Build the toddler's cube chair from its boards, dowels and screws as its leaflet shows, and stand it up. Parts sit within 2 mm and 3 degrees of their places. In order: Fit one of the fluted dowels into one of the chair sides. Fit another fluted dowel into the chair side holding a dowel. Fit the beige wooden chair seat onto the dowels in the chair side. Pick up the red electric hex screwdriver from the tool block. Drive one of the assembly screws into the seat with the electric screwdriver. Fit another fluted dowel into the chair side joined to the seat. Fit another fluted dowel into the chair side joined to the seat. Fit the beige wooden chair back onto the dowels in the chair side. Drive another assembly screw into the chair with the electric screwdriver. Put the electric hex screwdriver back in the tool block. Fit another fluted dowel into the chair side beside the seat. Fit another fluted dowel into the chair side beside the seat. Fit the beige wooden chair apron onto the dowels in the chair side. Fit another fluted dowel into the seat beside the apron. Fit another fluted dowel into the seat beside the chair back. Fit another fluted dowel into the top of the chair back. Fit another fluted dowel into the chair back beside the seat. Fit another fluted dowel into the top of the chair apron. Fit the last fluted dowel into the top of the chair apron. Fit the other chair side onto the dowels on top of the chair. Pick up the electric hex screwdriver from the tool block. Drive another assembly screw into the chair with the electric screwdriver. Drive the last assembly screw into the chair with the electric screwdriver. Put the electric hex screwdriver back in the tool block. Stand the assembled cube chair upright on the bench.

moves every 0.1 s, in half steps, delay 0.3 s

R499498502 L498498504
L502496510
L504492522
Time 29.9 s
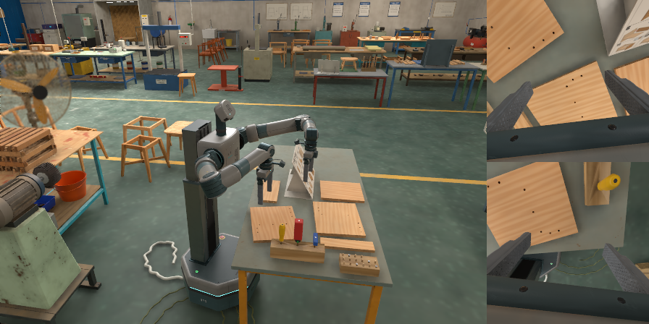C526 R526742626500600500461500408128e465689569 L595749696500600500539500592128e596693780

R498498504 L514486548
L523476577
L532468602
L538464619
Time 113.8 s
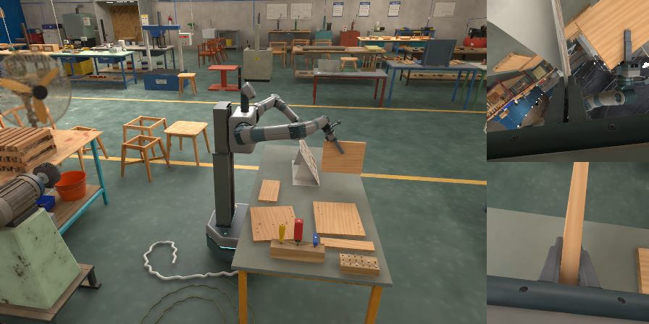C526 R671750784556582490482500402018e579687725 L613757867498515401586449490002e567715997

L498498499501500498508
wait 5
L493498487
L491498475499502497500
L487498455
L485498443499504497500
L482498434499506497500
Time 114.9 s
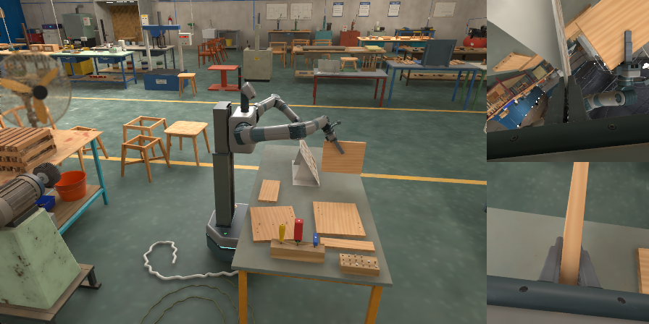C526 R671750784556582490482500402018e579687725 L613757867498515401586450490003e567715997

L482498434499506497500
L480498434499506497500
L480498434499506497500
L481498432498506499500
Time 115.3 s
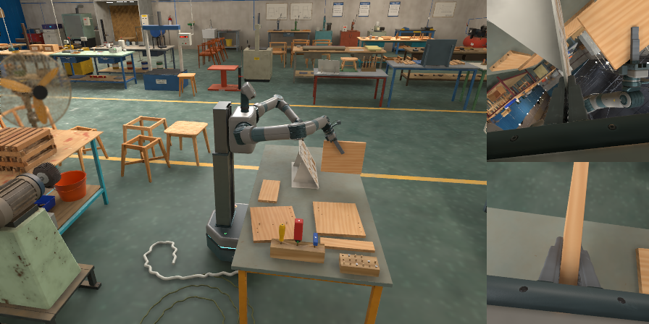C526 R671750784556582490482500402018e579687725 L611757857496515401586450488003e573716994

L481498432499506497500
L481498432499506497500
L480498434499506497500
L480498434498508499500
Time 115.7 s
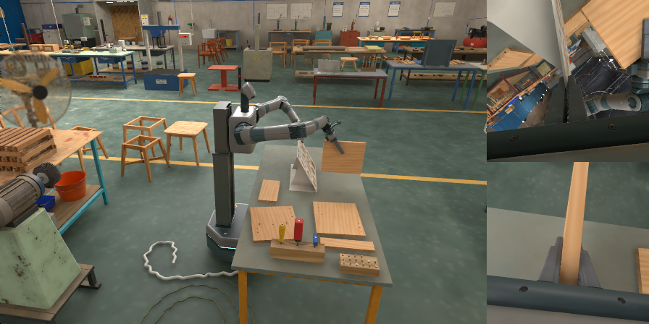C526 R671750784556582490482500402018e579687725 L609757846493515401585450486003e582717987

L481498436
L484498444499506497500
L487498455
R496492500 L490498472
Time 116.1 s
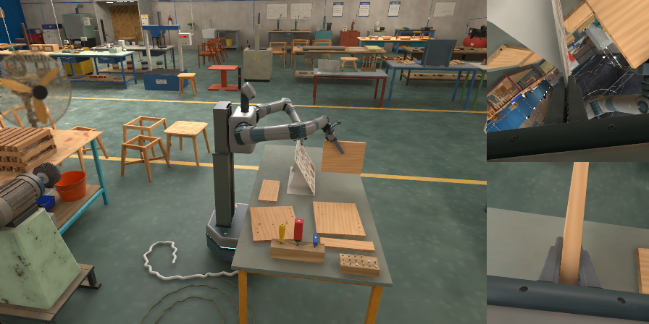C526 R671750784556582490482500402018e579687725 L606757835489515402585450483003e590719980

hold
L496498495
hold
hold
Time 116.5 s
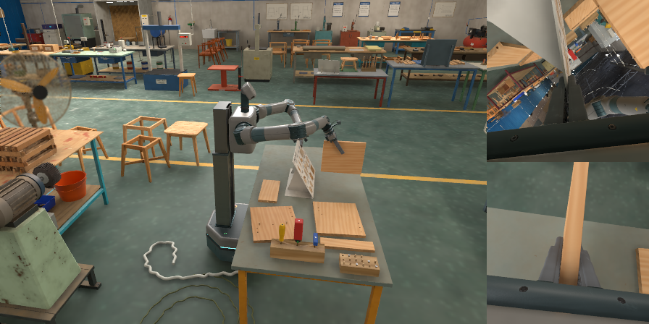C526 R671751784556582490482500402018e579687725 L604757828487515402584450481003e596721974

L498500499499500497540
L498498499499500497540
L496498498499500497540
L496498498498500499540
L496498498498500499540
L496498498499500497540
L496498498499500497536
hold
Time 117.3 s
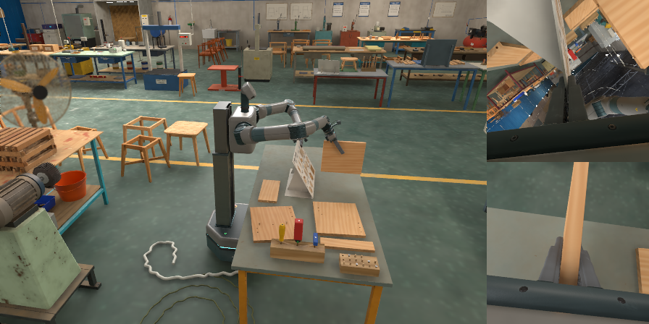C526 R671750784556582490482500402018e579687725 L604757828487515402584450481003e596721973

L499498506
L499496515
L501494532
L505488552
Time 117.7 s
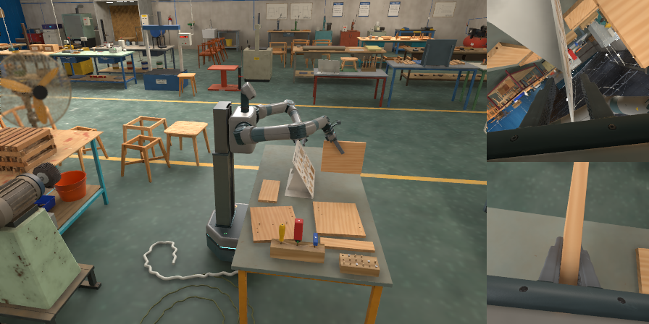C526 R671750784556582490482500402018e579687725 L604757828487515402584449481045e596722973

L507486569
Re502504501 L508486576e456462545
L505488568e460468538
L505490552
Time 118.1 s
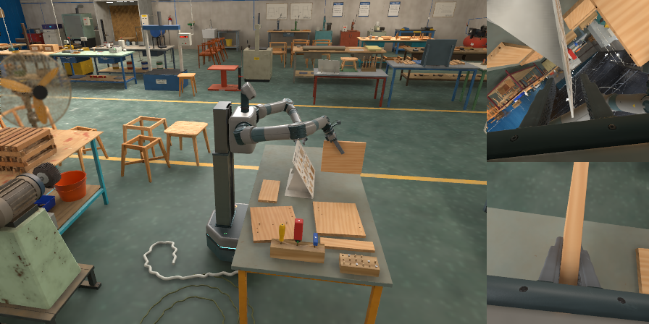C526 R671750784556582490482500402018e579687725 L605756834487515402584449481045e593720977

L501494532
L499496515
hold
hold
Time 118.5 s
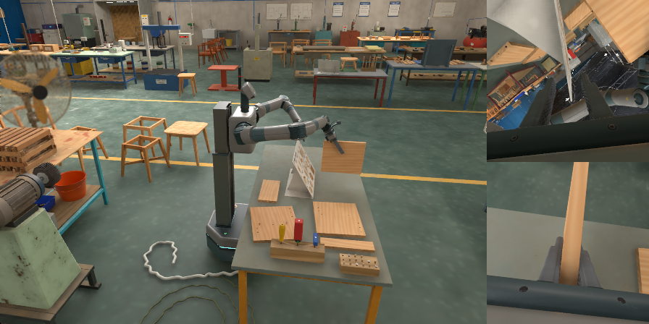C526 R671750784556582490482500402018e579687725 L607754845488515402584449482045e585715984

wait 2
R496482500 L499494506502504496500
R496466500 L502490517506510492500
R496438500 L508484536512520481500
R496414500 L514478555518530473500
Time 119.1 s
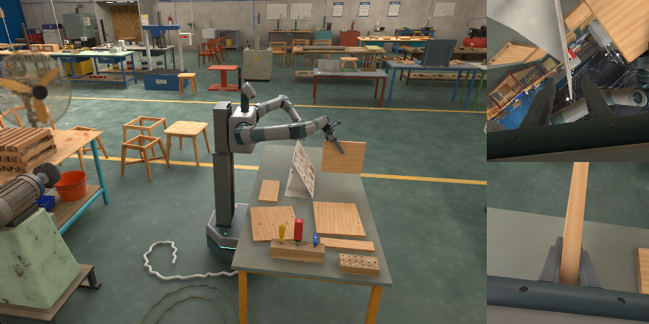C526 R671750784556582490482500402018e579687725 L607754846487515402584449481045e584714986

R496392498 L521472576524540463500e497424492
R496378498 L528468593530548455500e499430488
R496370498 L532466602533552449500
R497366501 L536464609536554449500
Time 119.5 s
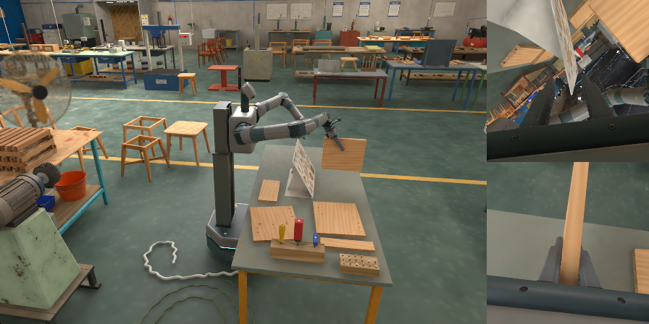C526 R671743784556582490482500402018e578683726 L608752851480522404577443471045e583707985

R497366501e486442527 L538462610536556449500
R496368500e487444529 L540462611536556449500
R496376500e489448530 L541462612536556449500
R496388500e492458528 L543460612534556448500
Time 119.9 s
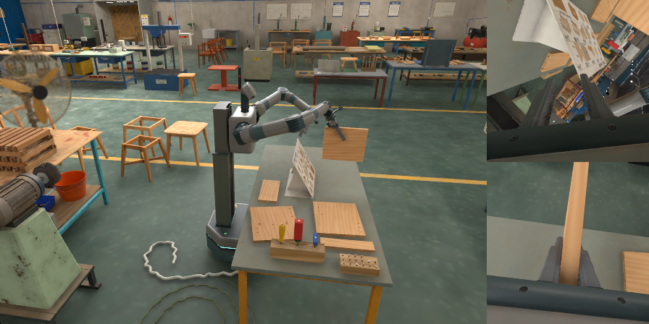C526 R671723784556582490482500402018e575674728 L614747868463545419547433442045e583695984

R496414500e494468524 L545458613534556448500
R496438498e498480517 L545458613536556449500
R495464497e499488511 L548458613536556449500
R496480498 L550456612536556449500
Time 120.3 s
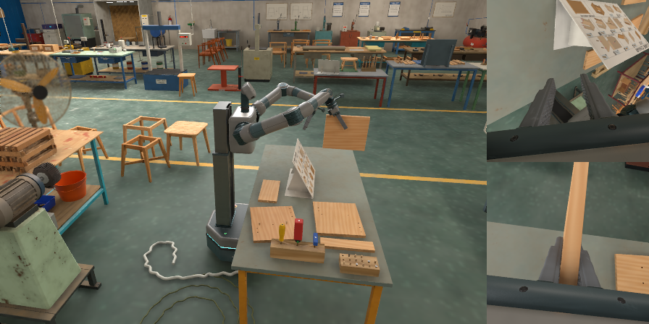C526 R671703784556582490482500402018e573665733 L622741887459571443504439421045e583685980

L553456611536556449500e485458490
L552454608535556450500e479464498
L548456599530550455500e478472504
L542460585527544460500
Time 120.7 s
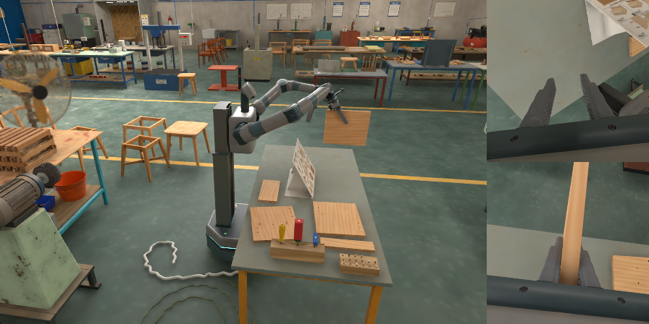C526 R671695784556582490482500402018e572662735 L630734907470591471462460417045e581676977

L531470561520532470500
L520480540515522481500
L508488520508512488500
hold
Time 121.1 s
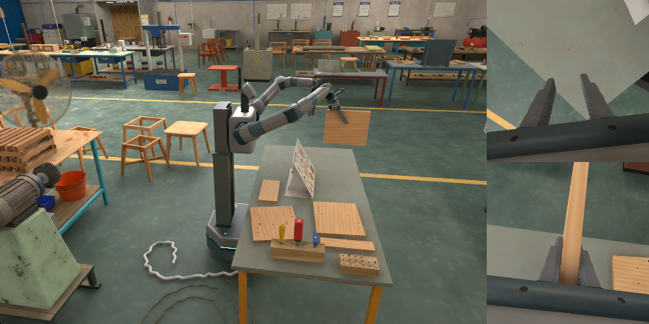C526 R671695784556582490482500402018e572662735 L639727924491599493431489428045e577671979

hold
hold
hold
B498496494
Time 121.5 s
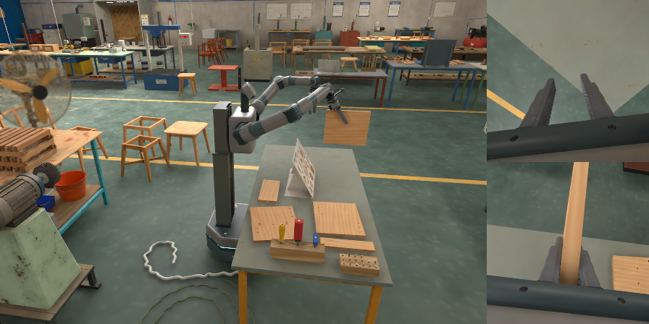C526 R671695784556582490482500402018e572662735 L642725929500600500424500435045e575671980

B493489484
B488481472
B483474460
B479467449
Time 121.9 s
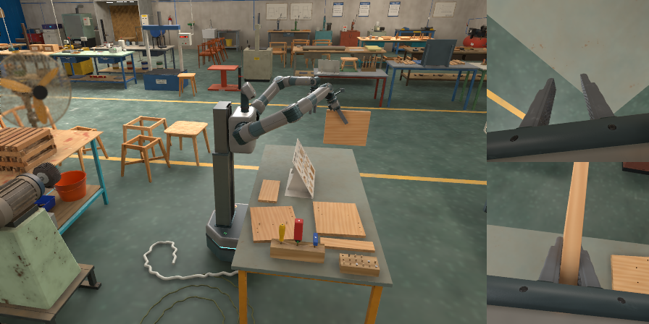C526 R670696782556582489481499402018e571662734 L643725927500600500423500436045e575671979

B474461441
B471457434
B468453427
B466451423
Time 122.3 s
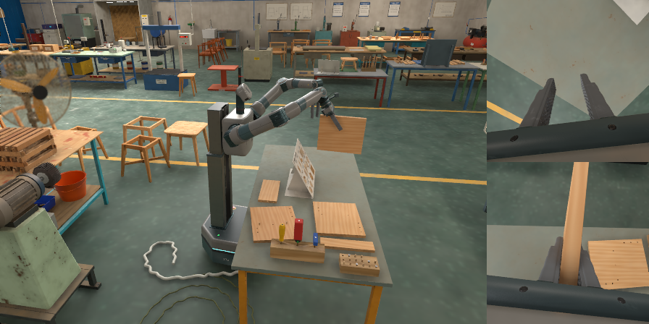C526 R650695748554582482469500405018e549662716 L642725896500600500416500446045e581671959

B465449420
L496496500 B465449419
B465449421
B466452425
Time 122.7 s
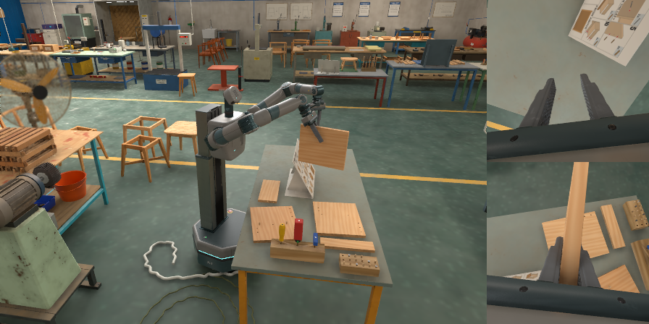C526 R608696698549582471449500414018e504661690 L631725845500600500406500465045e585671921

B469455429
B473459435
B476464444
B480470454
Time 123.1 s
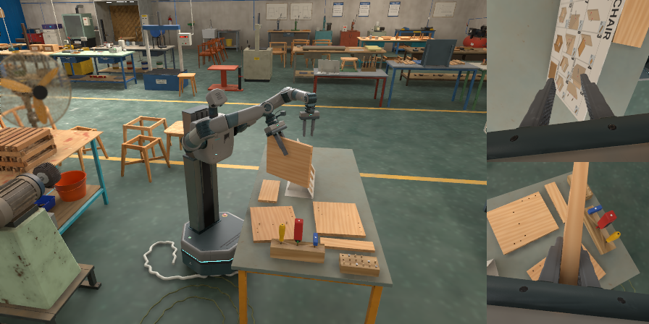C526 R552696657542582460431500428018e448662672 L608725794500600501401500488045e581671879

B485477465
B491485476
B496493488
hold
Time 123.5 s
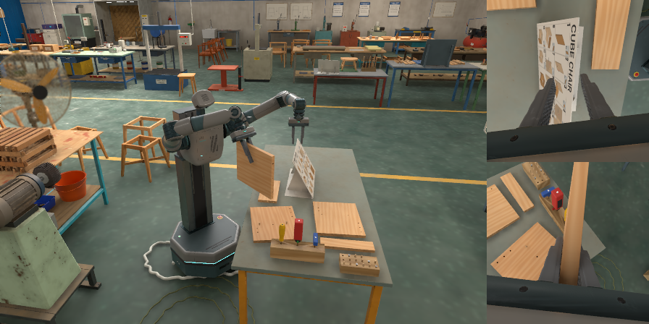C526 R508696637535582455420500439018e406662668 L586725763501600501400501503045e572671849

hold
hold
L492494503500500500500
hold
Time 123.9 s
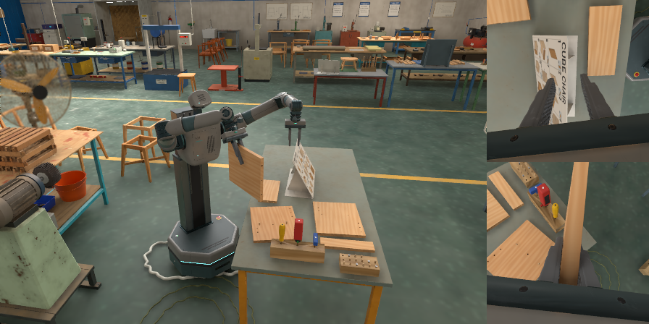C526 R501696634533582453419500442018e395662668 L582725758500600500400500506045e568671841

hold
L497498501
hold
hold
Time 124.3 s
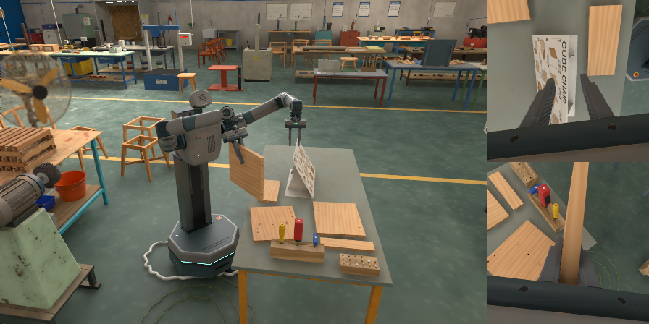C526 R501695634533582453419500442018e395662668 L581725758500600500400500506045e569671842

hold
hold
R497498505504504497500
R501506507508510493500
R507522513519520490500
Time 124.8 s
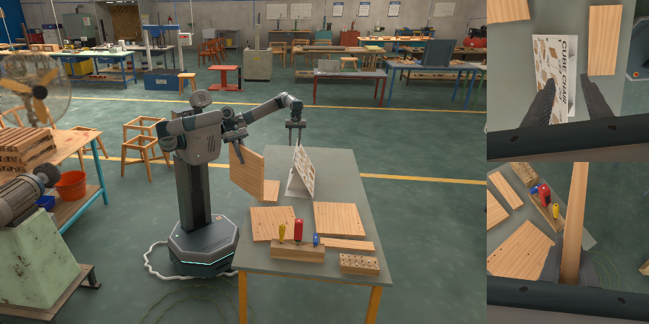C526 R501695634533582453419500442018e396662668 L582725758500600500400500506045e569671842

R512534515528528485500
R518546521537538481500
R523556525543544477500
R525560526547548475500
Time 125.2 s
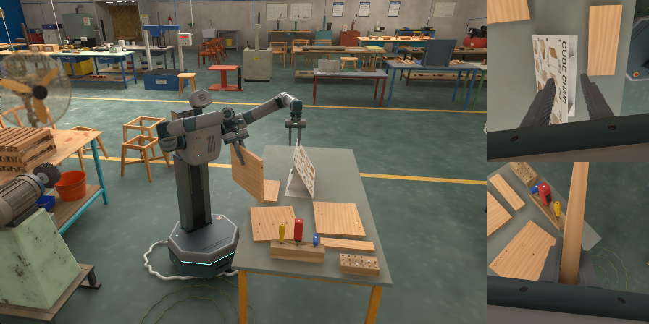C526 R502698635533584457415507448018e396663668 L582725758500600500400500506045e569671842

R526560529550548474500
R526558527550548474500
R526558527550548474500
R528558528550550474500
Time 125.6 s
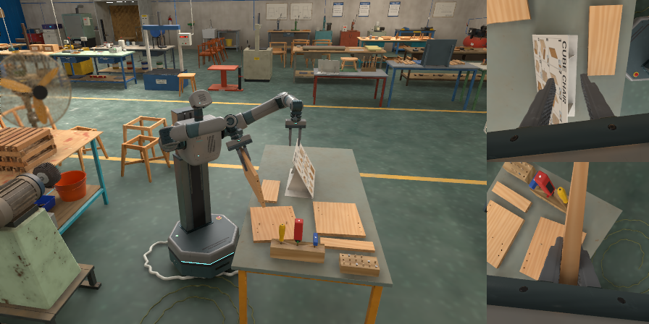C526 R507709639535589471407529477018e400668665 L582725758500600500400500506045e569671842

R528558528550550474500
R531556527552550473500e496556478
R529556526552548473500e490558477
R529554526552548473500e487560477
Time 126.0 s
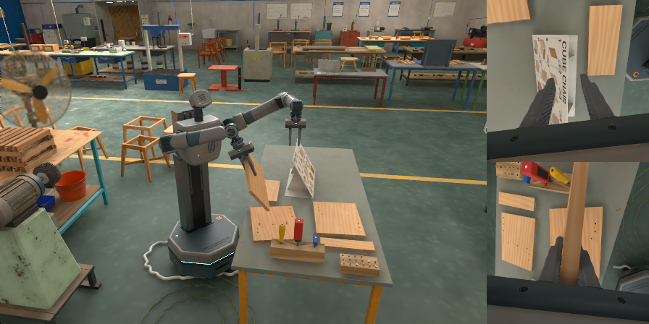C526 R512720643542590487412544516018e401677661 L582725758500600500400500506045e569671842

R529554526551548472500e485566477
R533552524550550469500e478568477
R531554523551550472500e476564481
R529552522551550472500
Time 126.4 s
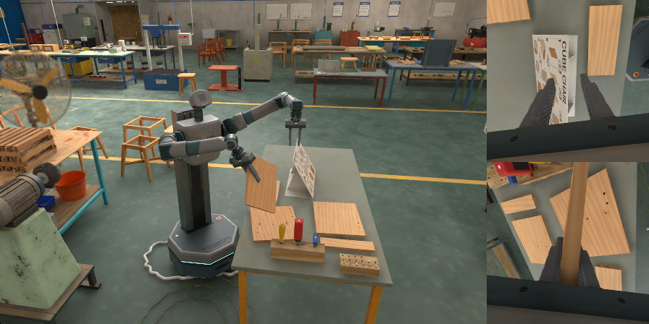C526 R518731648553585500429544554017e399687658 L582725758500600500400500506045e569671842

R531552523551550472500
R529552522551548472500
R529554522551548472500
R527554518547544475500
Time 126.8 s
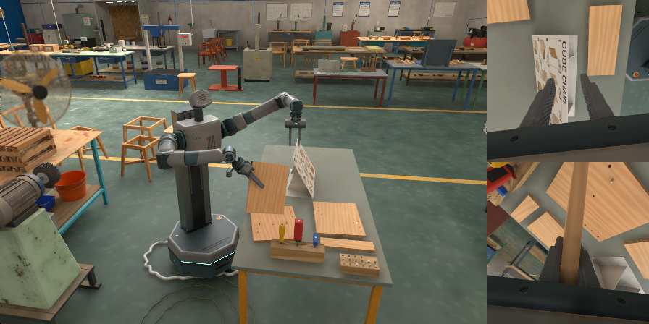C526 R524742651567574505457533584018e395697654 L582725758500600500400500506045e569671842

R523556516541536478500
R513560514528524485500
R504558509514512489500e505542498
R499550506505504494500
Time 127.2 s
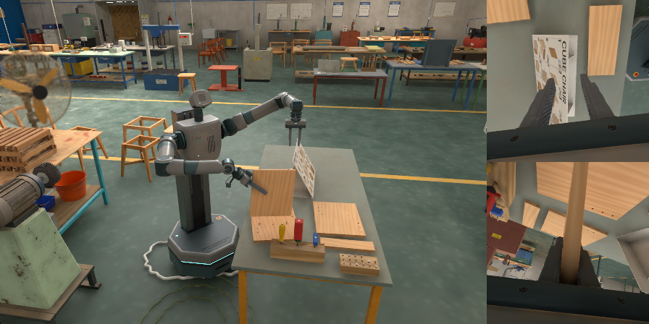C526 R530752654578562504487510599018e392707652 L582725758500600500400500506045e569671842

R497536505
R496518503
R496504503
hold
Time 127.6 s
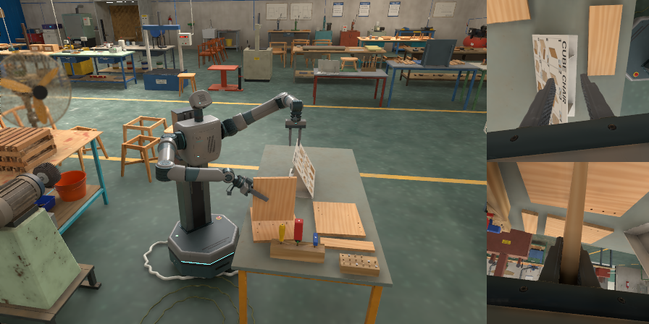C526 R532763655581559503496501600018e392714652 L582725758500600500400500506045e568671842

hold
R496496503501500494500
R496500503503500490500
R496506503
R495510502502502492500
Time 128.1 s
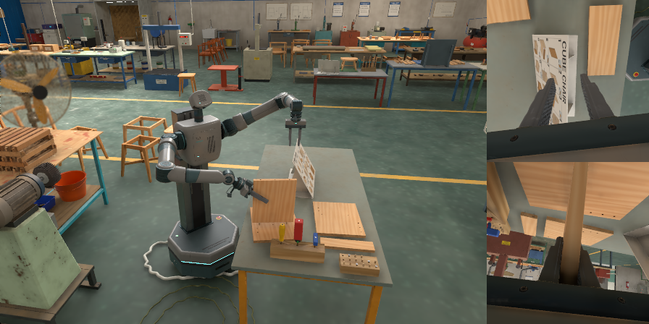C526 R532765655581559503496501600018e392715652 L582725758500600500400500506045e568671842

R496512503
R496514503
R499518502
R499524502
